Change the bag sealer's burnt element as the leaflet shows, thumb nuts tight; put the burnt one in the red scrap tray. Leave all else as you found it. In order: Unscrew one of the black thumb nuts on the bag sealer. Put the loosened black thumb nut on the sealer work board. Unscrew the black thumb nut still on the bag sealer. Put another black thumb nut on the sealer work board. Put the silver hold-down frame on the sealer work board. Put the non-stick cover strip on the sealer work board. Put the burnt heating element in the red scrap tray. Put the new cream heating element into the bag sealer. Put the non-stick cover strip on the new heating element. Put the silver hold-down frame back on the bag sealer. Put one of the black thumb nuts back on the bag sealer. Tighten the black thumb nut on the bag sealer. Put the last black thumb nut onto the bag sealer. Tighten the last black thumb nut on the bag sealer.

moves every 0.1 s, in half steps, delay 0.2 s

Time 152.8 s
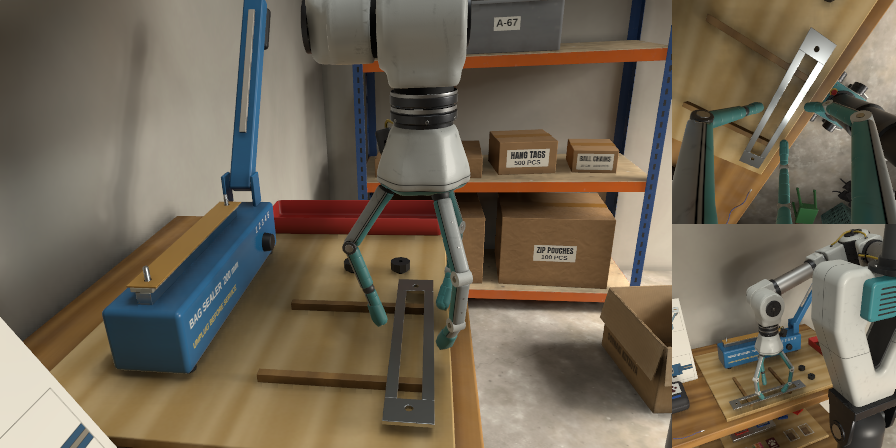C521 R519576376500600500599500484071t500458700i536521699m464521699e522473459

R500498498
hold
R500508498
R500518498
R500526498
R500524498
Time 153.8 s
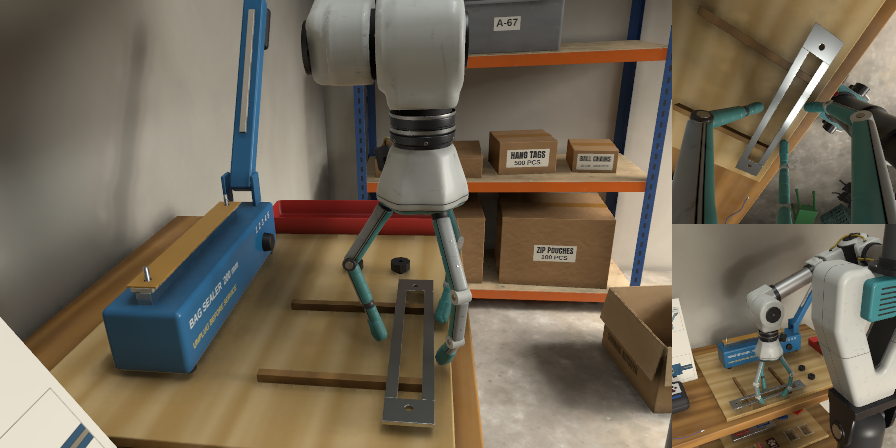C521 R519580376500600500599500484071t500458700i536521699m464521699e522476458

hold
hold
Rt500506499i495497500m504497500
Rt500511499i491495500m509495500
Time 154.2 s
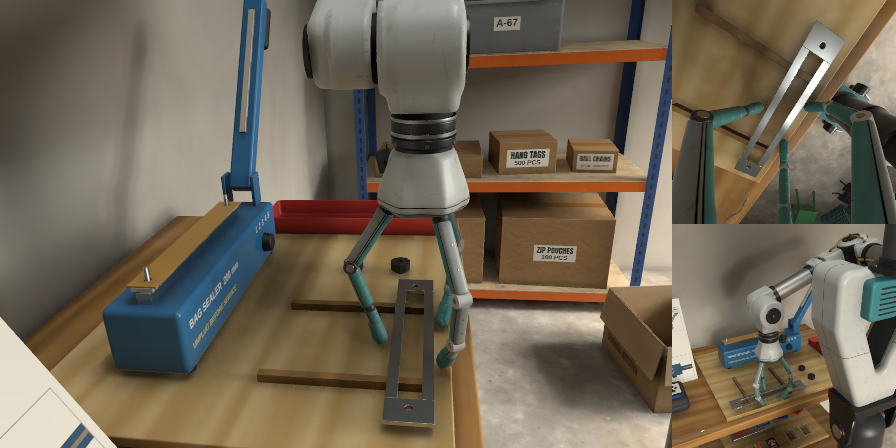C521 R519581375500600500599500484071t500458700i536521699m464521699e522476458

Rt500504499i495497499m505497499
Rt500507499i491495498m509495499
Rt500507499i492494498m507494499
Rt500510499i493494499m507494499
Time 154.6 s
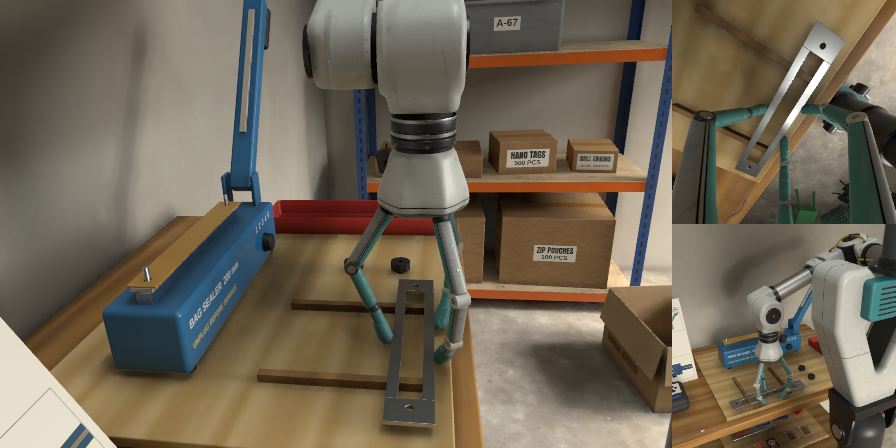C521 R519581375500600500599500484058t500463699i530518699m470518699e522476458

R502494498t500511498i495493499m505493499
R502490498i497493499m504493499
R502484498t500510498
R502480498i497492499m503492499
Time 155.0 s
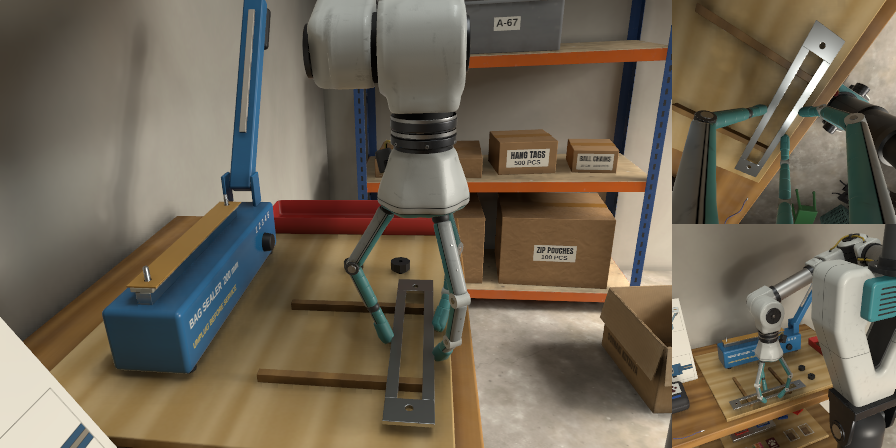C521 R519581375500600500599500484052t500464699i525517699m474517699e522476458

R500480498
hold
Ri498492499m502492499
R502496498
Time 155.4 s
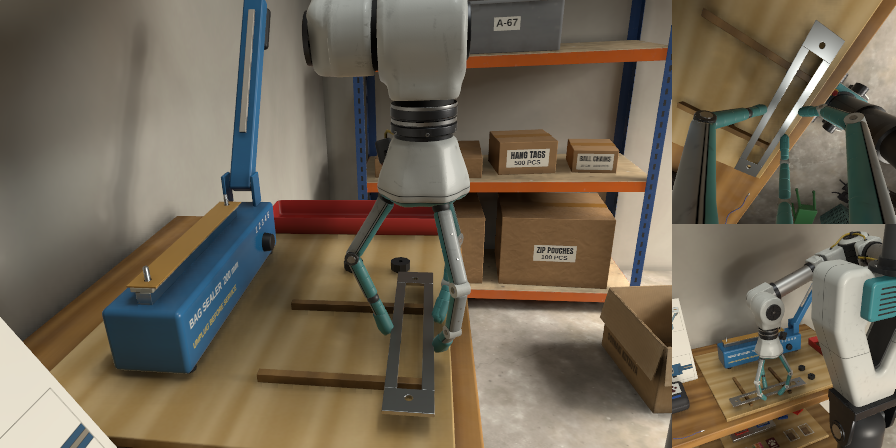C521 R519578375500600500599500484052t500464699i526516699m474516699e522475458

hold
Ri499492499m502492499
R500496498
R492480501
R479460508
R450444519e509462527
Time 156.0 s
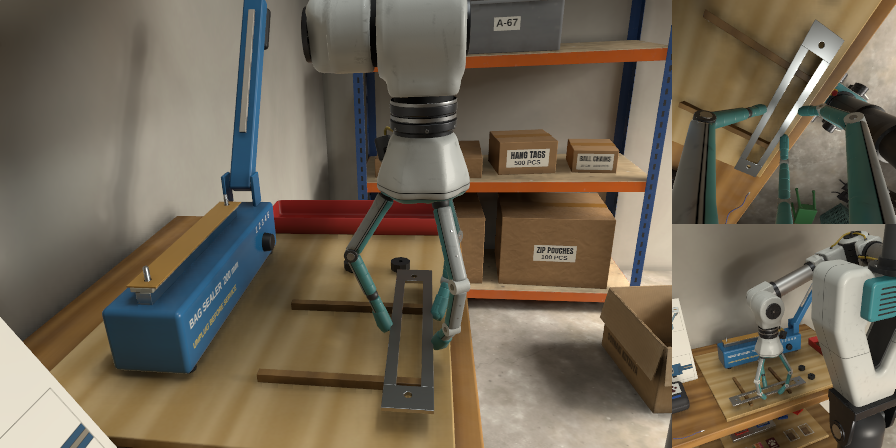C521 R518577375500600500599500485052t500464699i526516699m473516699e522474458

R422440532
R401438540
R393440544
R393440544
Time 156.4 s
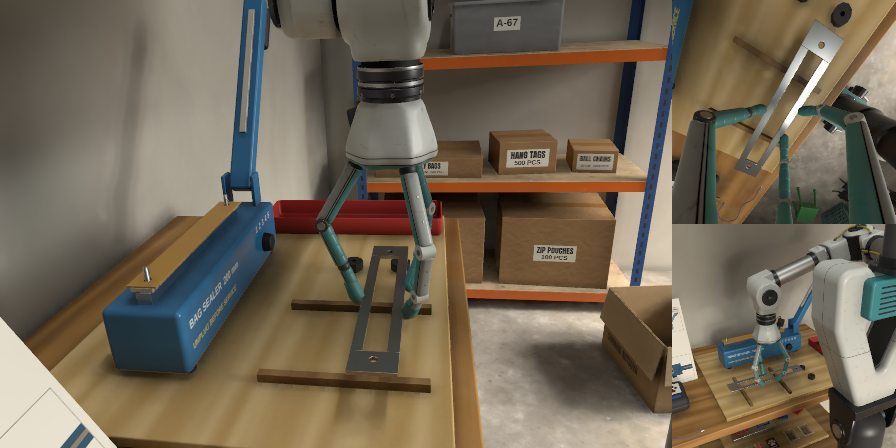C521 R509569379500600500599500484052t500464699i526516699m473516699e524469461

R391438543
R391440543
R391440543
R389448545
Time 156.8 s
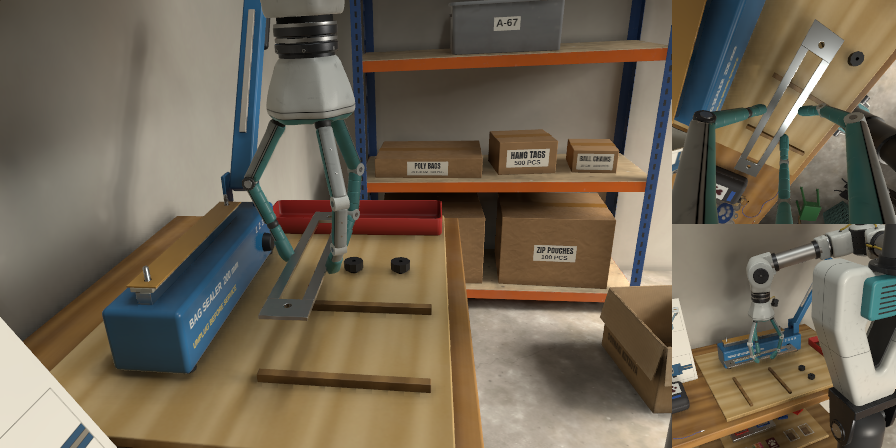C521 R488558388500600500599500484052t500464699i526515699m473516699e525464466

R387456547
R387472545
R393490544
R416510534
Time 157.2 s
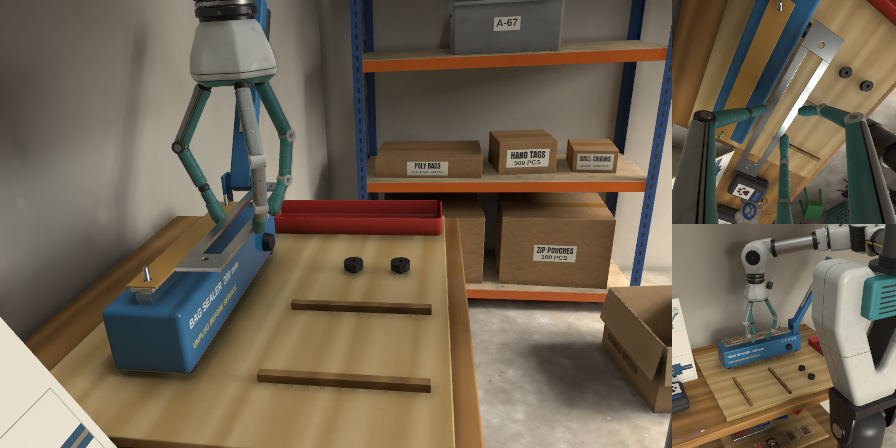C521 R471551395500600500599500485052t500464699i526515699m473516699e525463465

R445520523
R475518510
hold
R500500498
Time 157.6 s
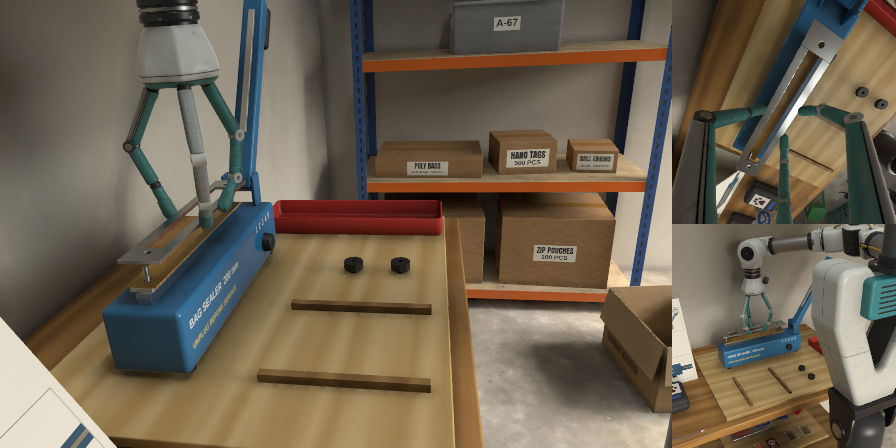C521 R458552401501600500599499485052t500463699i526515699m473516699e523465460

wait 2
R502498498
R502500496500502500500
R502504496
R502508496
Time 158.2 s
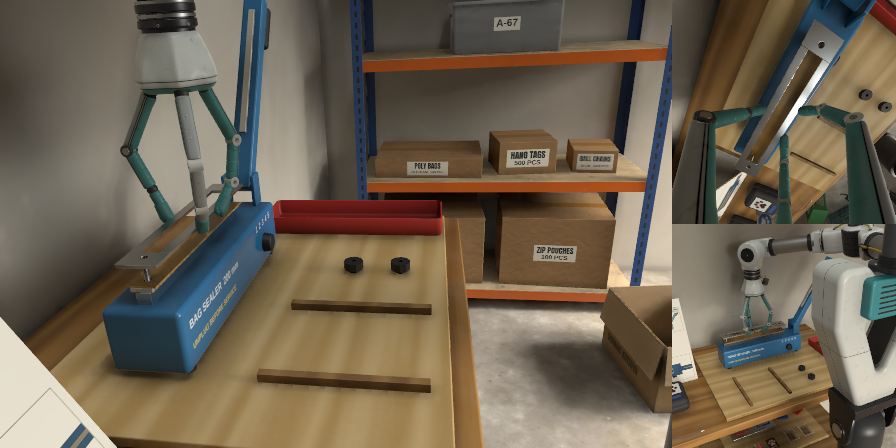C521 R457553401500600500599500484052t500463699i526515699m473516699e523466460

R502510498
R502510498
hold
hold
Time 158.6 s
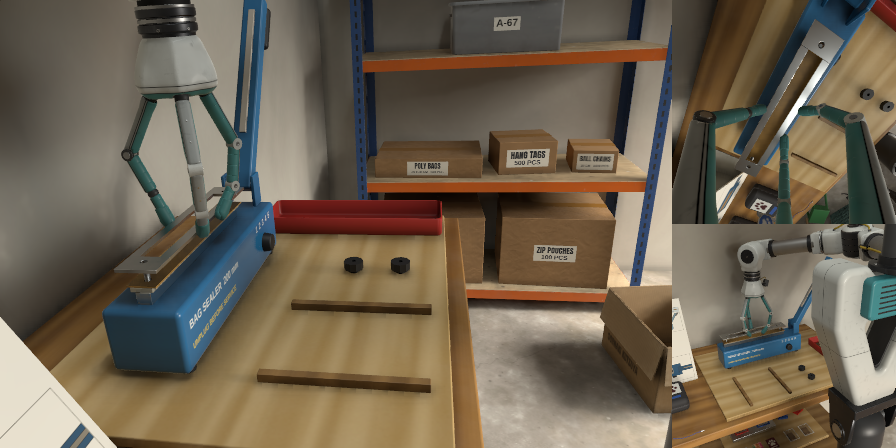C521 R457555401500600500599500484052t500463699i526515699m473516699e523467459

hold
hold
R502504498
R502510498
R502514498
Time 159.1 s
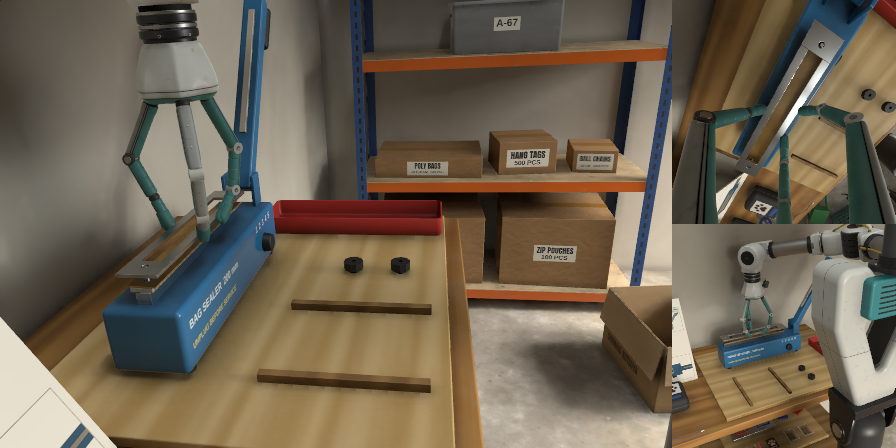C521 R457556401500600500599500484052t500463699i526515699m473516699e523468459

R502512498
R502508498
hold
hold
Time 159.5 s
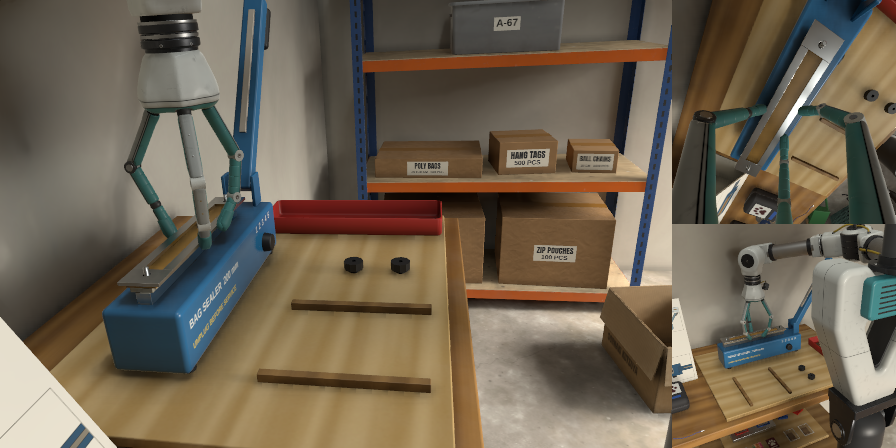C521 R457558401500600500599500484052t500463699i526515699m473516699e523469459

hold
Rt500506499i499497499m501496499
Rt500499500i500500501m500500501
Ri501500500m499500500
Rt500499500i502500500m498501500
Rt500498500i502501500m498501500
Rt500498500i503501500m497501500
Rt500494500i508504500m492504500
Rt500496500i508504500
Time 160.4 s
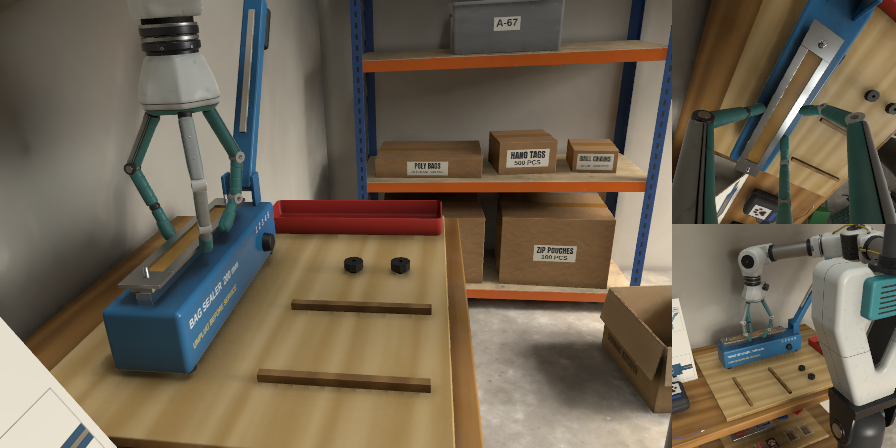C521 R457559401500600500599500484059t500460699i529517699m471518699e523469459

Rt500499500
hold
R502486496
R502466498e502478502
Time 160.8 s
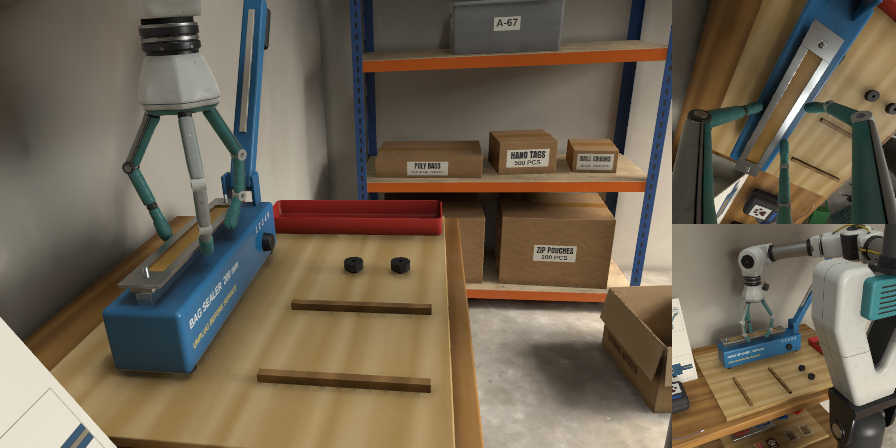C521 R457559401500600500599500484071t500457699i536521699m464521699e523469459

R518448506500482500500
R544444519500454500500
R575458532500422500500
R602484546500394500500
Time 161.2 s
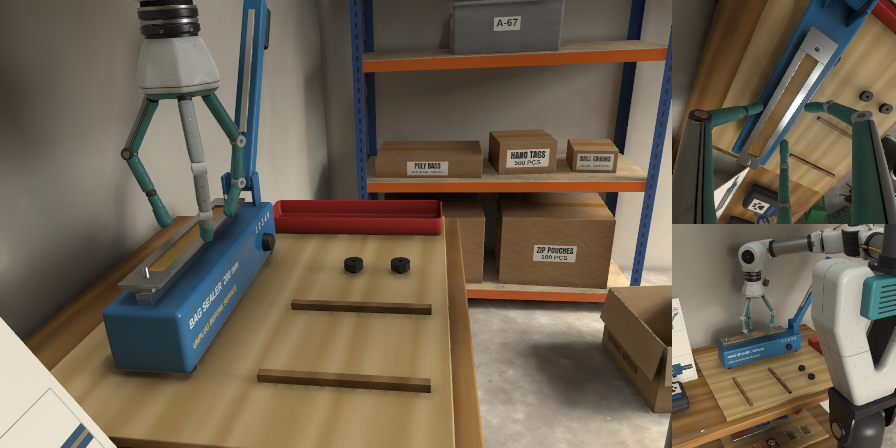C521 R459552402500600500600500493071t500457699i536521699m464521699e524464462

R615514554500378500500
R619540556500372498500
R615560554500376498500
R609574551502382498500
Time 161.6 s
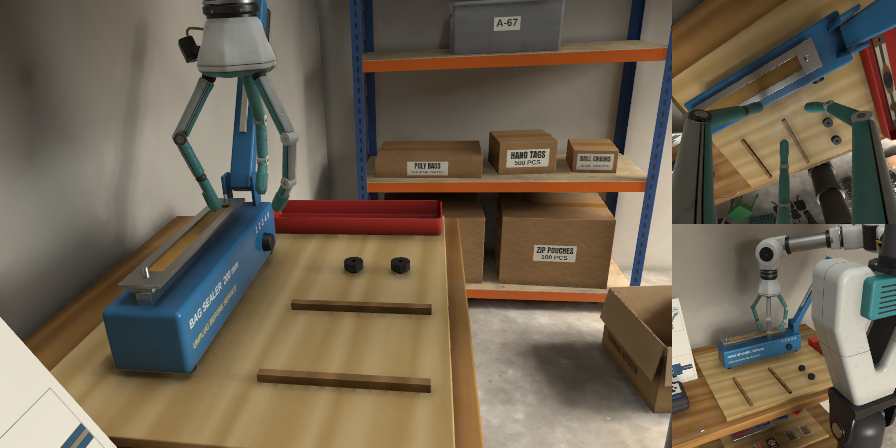C521 R474552409499600500588501547071t500457699i536521699m464521699e530463475

R604582545500390498500e554532566
R598582542500398498500
R579576534500416498500
R556564524500442498500
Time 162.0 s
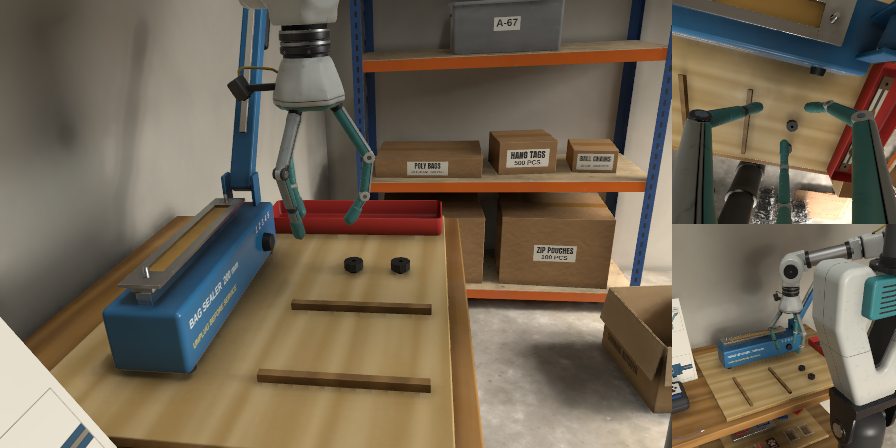C521 R492564419499600500539500592071t500457699i536521699m464521699e540468488

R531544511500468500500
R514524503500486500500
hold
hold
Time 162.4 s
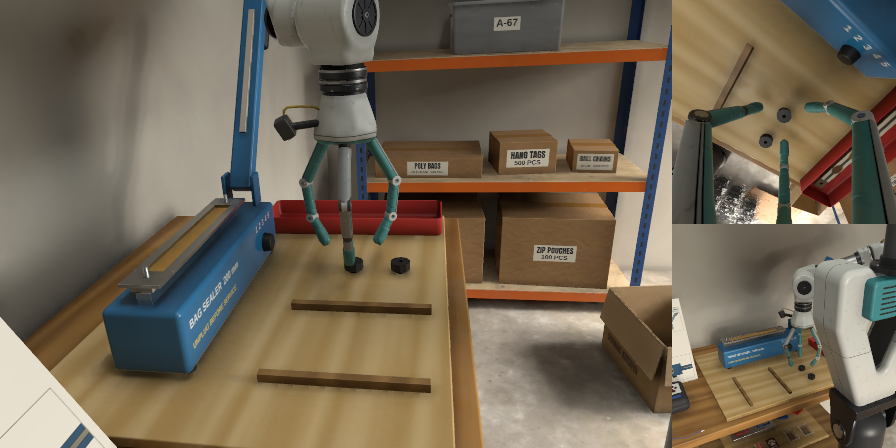C521 R501575423500600500506500600071t500457699i536521699m464521699e545472494

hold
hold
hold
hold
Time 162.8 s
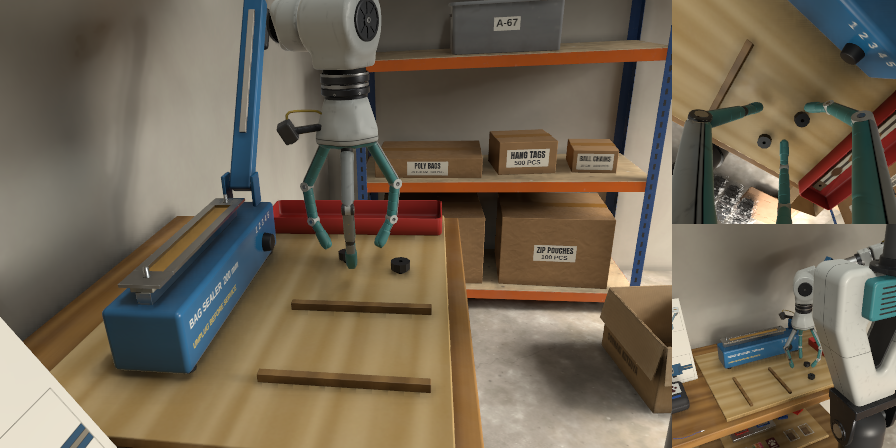C521 R502576423500600500505500600071t500457699i536521699m464521699e546473494

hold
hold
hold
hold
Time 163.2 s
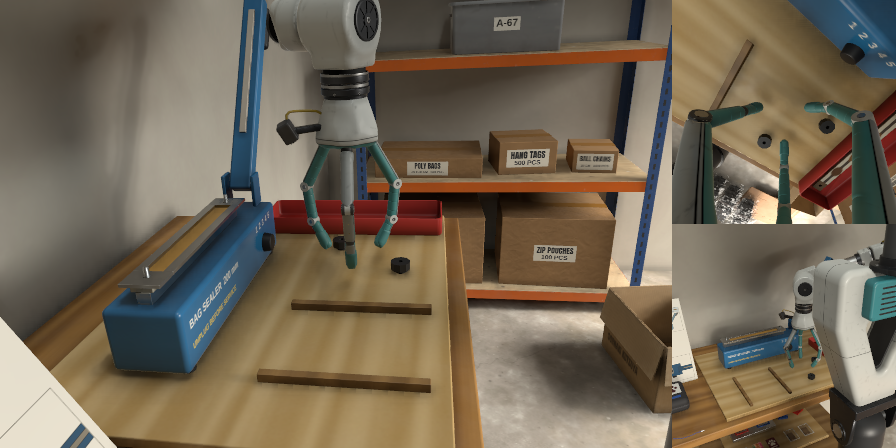C521 R502575423500600500505500600071t500457699i536521699m464521699e546473494

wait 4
R502498500
R499498512t500506500i495497500m505497500
R495498528t500511500i490494500m510494500
R491498549t500512500i490494500m510494500
R489498565t500502500i497498500m503498500
R486498575502500500500t500507499i492495499m508495499
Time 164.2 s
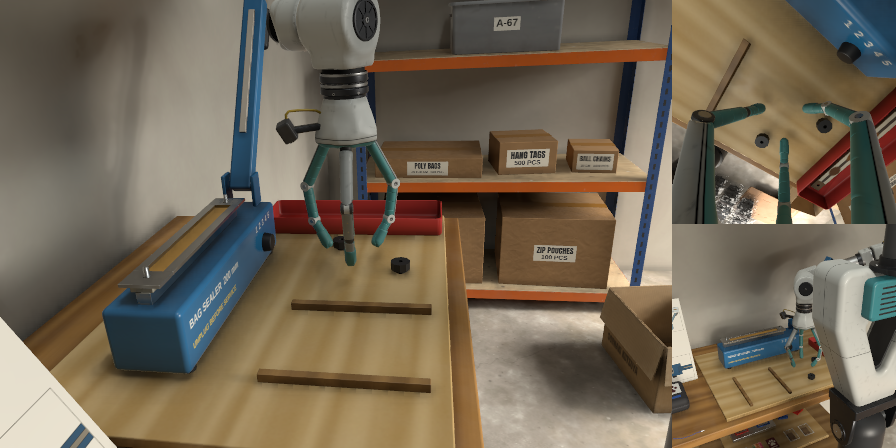C521 R501576426500600500505500600055t500466699i529517699m471517699e548473496

R487498573t500500501i500500501m500499500
R490496559t500504499i496497499m505497499e530494523
R494496544t500500501i501501501m498501501e522496516
R498496524t500501500e513494509
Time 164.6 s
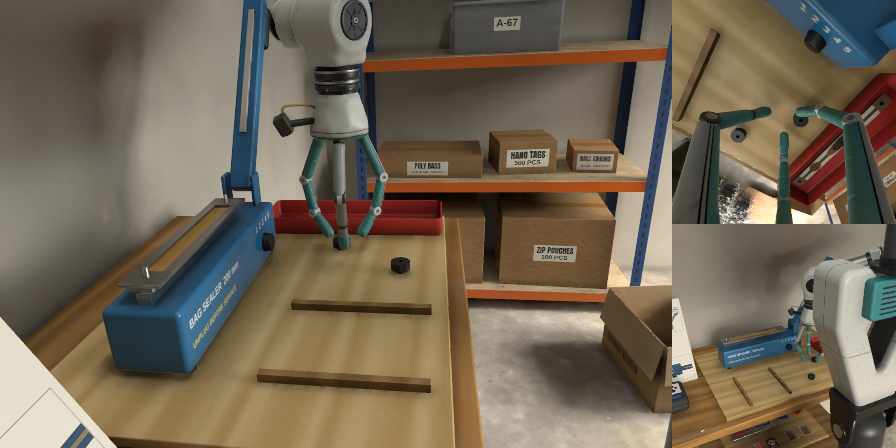C521 R498576438500600500505500600044t500471699i524514699m476514699e554473502

Rm498501501
hold
hold
hold
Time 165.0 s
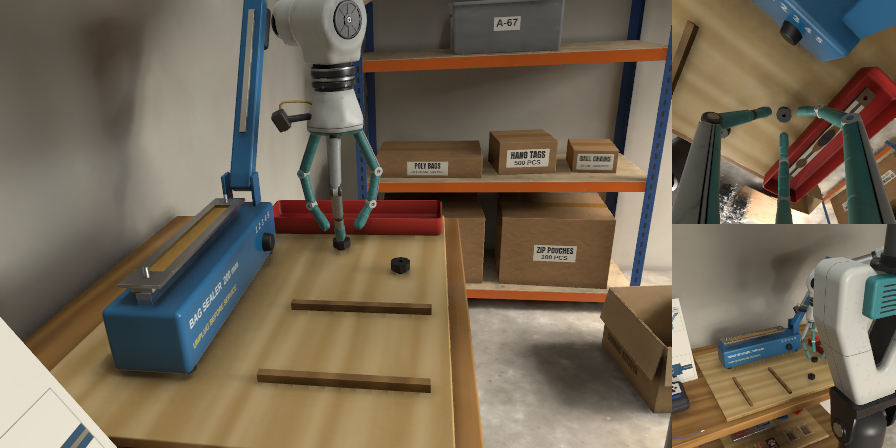C521 R498575443500600500505500600044t500472699i524514700m475514700e555472503

R502510496
R500522496
R500530496
R500528498
R502518498500500500500
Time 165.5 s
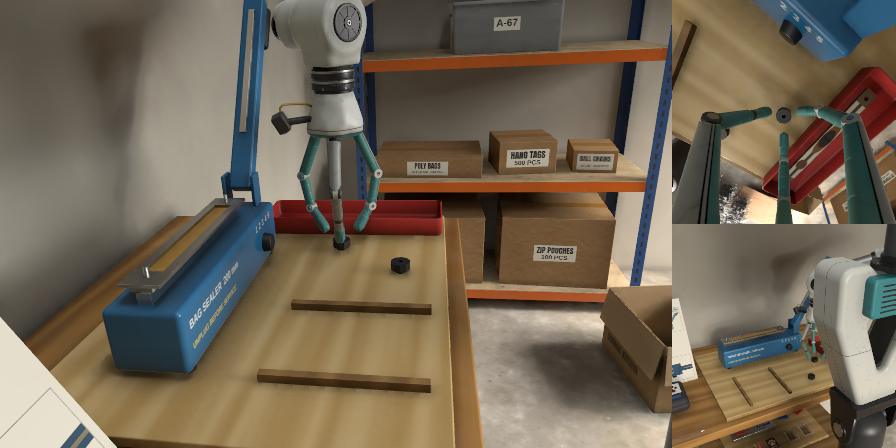C521 R497578443500600500505500600044t500472699i524514700m475514700e555473502

hold
hold
hold
Rt500502500i497498500m503498500
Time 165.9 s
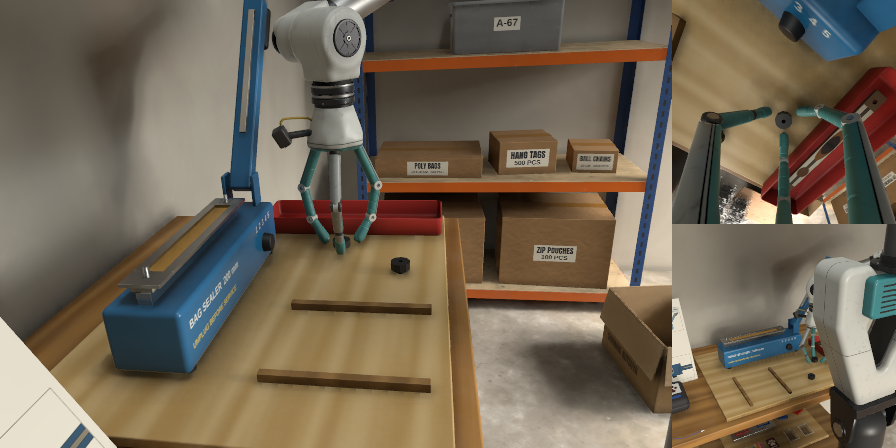C521 R497581443500600500505500600044t500472699i524514700m475514700e554474502

Rt500508500i492495500m508496500
Rt500501500i497498499m503499499
Rt500506498i492495497m508495497
Rt500504500i496498500m503498500
Rt500503501i498499501
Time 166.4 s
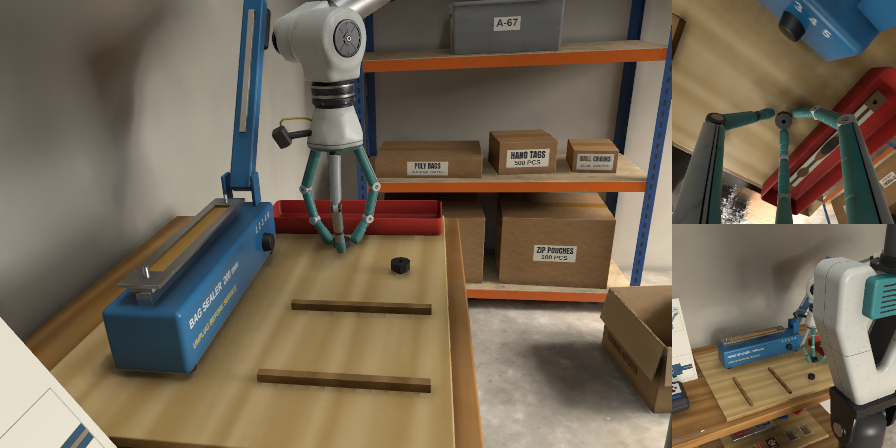C521 R497581443500600500505500600033t500476699i519511699m481511699e554474502

Rt500497501i502501501m497502501
Rt500503498i495497498m504497498
Rt500511497i487492496m513492496
Rt500515496i482490494m518490494
